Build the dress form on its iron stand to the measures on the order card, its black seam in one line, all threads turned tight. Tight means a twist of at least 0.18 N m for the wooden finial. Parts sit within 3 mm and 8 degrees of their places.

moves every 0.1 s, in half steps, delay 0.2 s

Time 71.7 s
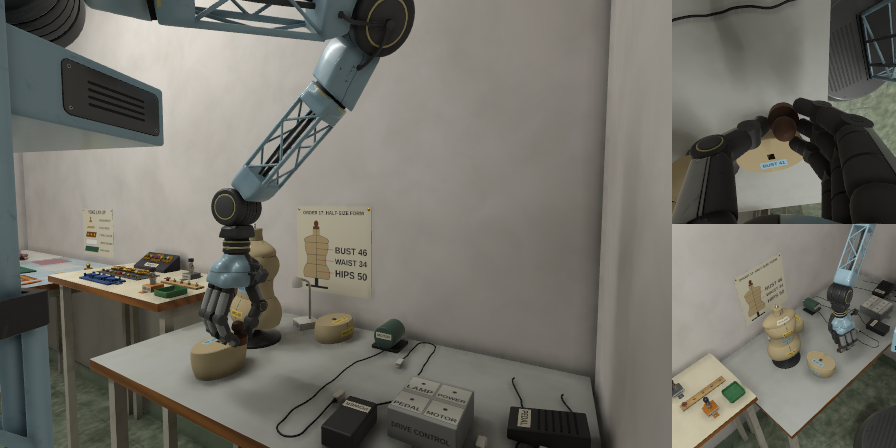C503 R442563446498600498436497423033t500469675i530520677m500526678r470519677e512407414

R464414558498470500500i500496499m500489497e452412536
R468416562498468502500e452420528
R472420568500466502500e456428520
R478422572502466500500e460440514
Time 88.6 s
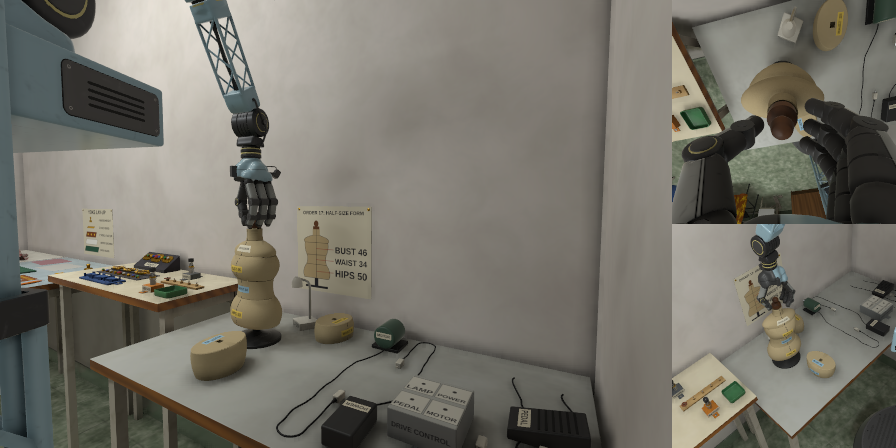C503 R437508512500600500575500434053t500461675i530536678m500537678r470535678e412345449

R508500498500404502500
R508500500500404500500e558500488
R508500500500404500500e560502488
R508500502500404502500e556506488
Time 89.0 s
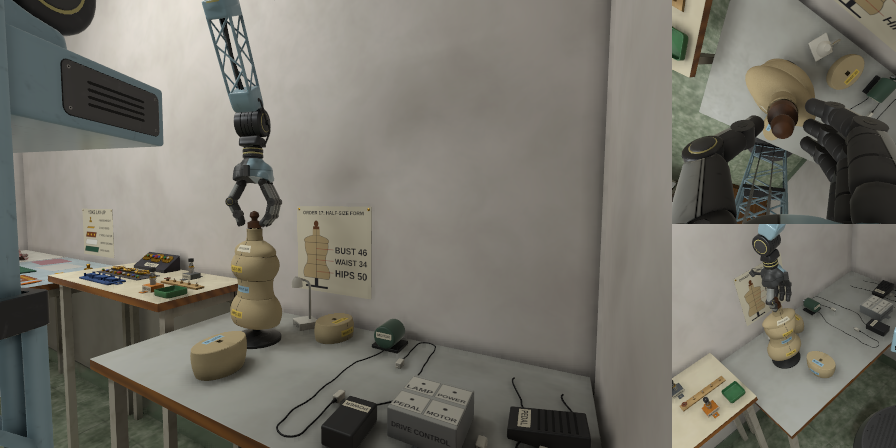C503 R438508511500600500600500500053t500461675i530536678m500537678r470536678e423345446

R506500504500404502500e554508488
R506500506500404502500
R506500506500404502500
R504500508500404502500
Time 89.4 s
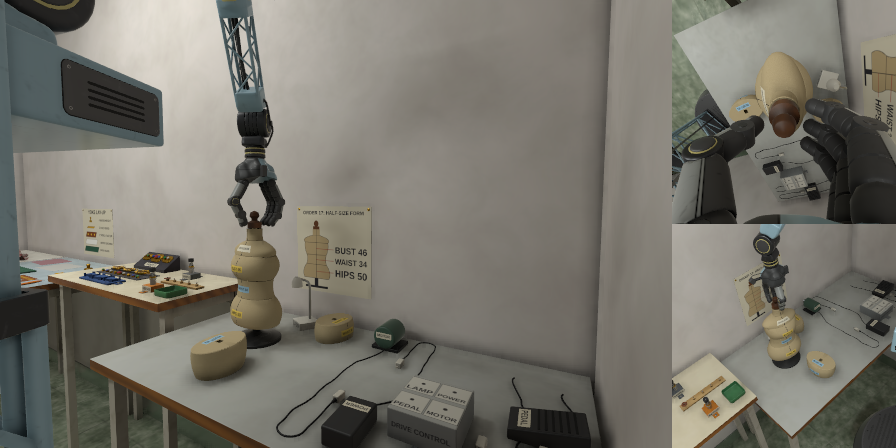C503 R440508512500600500575500566053t500461675i530536678m500537678r470536678e435346444

R502500508500404502500
R500500508500404502500
R500500508500404500500
R498500508502404500500
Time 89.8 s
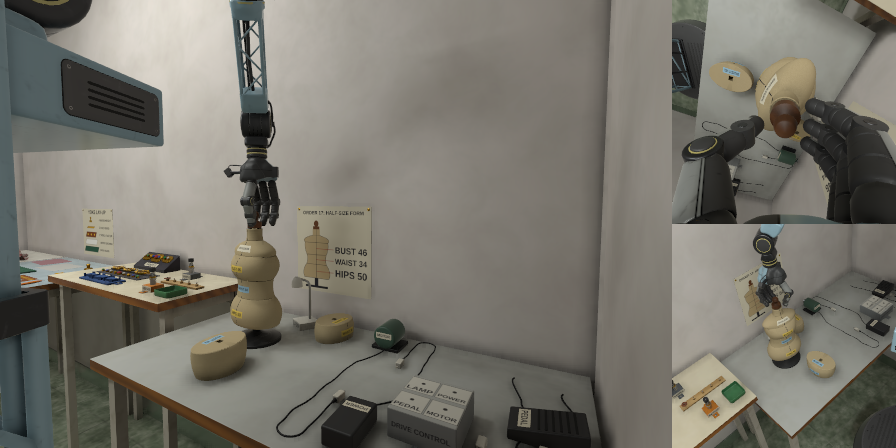C503 R441508513500600500512500599053t500461675i530536678m500537678r470536678e446349442

R496500506500404502500e554524490
R496500506500404502500
R496500508500404502500
R492500506500404500500
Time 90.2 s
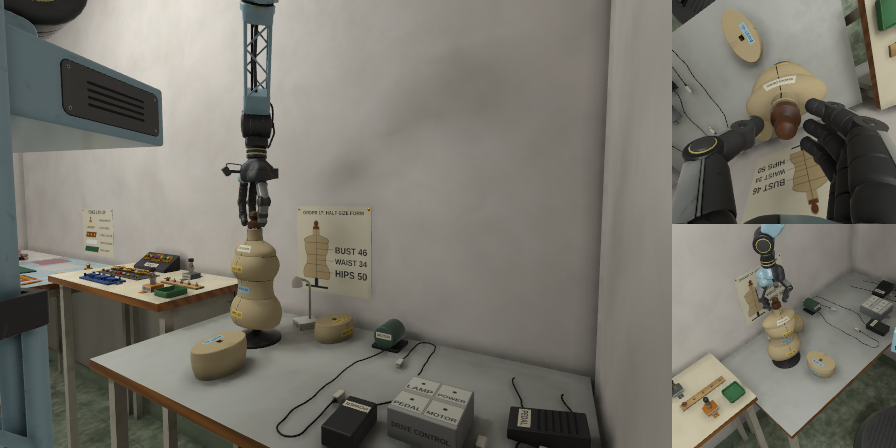C503 R440508515500600500444500583053t500461675i530536678m500537678r470536678e456353440

R490500504500404500500e546528490
R492500500500404502500
R494500500500404502500
R492500500502402502500
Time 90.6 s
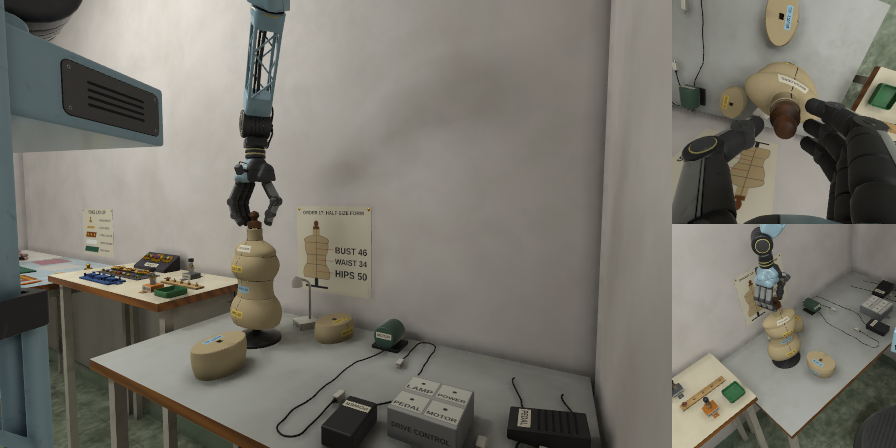C503 R439508516500600500403501525053t500461675i530536678m500537678r470536678e466358438

R490500498502404500500t500501500i500499500m500497499r500499500
R492500496500406500500t500500501i500501500m500499499r500501500e538528490
R494500494500408500500t500503500i500499500m500498499r500498500e540532490
R494502494500408502500t500502500i500498500m500498500
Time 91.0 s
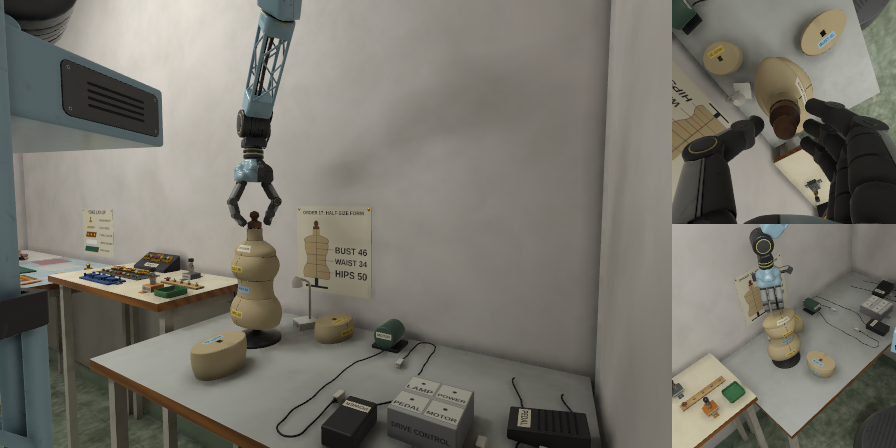C503 R437508516500600500415500447052t500461675i530536678m500536678r470536678e476366435

R496500494500408502500i500499500m500499500r500499500
R496500492500408500500m500500501
R498500492502410500500t500501500e530526488
R498500492500416500500t500506499i500498500m500498500r500497500e532528488
